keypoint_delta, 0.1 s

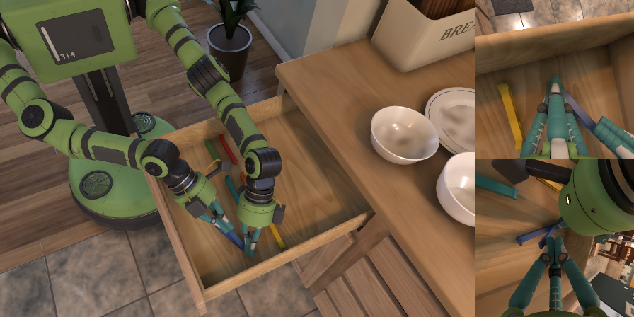R 11 776 301, 61 70 -36, 73 -68 -7, 2. L 70 824 260, -7 83 -56, -74 -42 -53, 2. Camera 843, 4 85 53, 100 -5 0

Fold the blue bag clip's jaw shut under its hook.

R496520503503497500496503501 L500503500503503503497499498
